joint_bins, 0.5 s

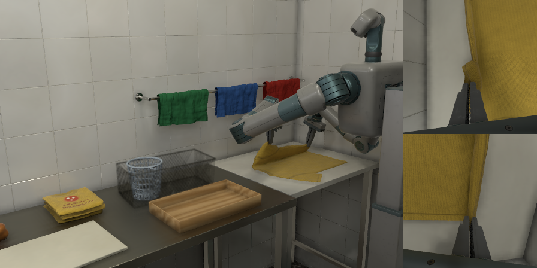R joints 25 18 -1 100 19 -107 -85, 647 -356 59, 29 1 -96, 96 -1 29, 4. L joints 59 24 -67 106 52 -81 -18, 633 -7 144, 32 -33 -89, -95 -5 -32, 4. Torso joints 886. Base. Camera -861 1554 710, 79 -57 -24, -59 -80 -2

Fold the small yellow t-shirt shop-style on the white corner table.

108 127 134 149 126 143 128 11 120 140 110 157 116 138 96 10 128 128 128 128
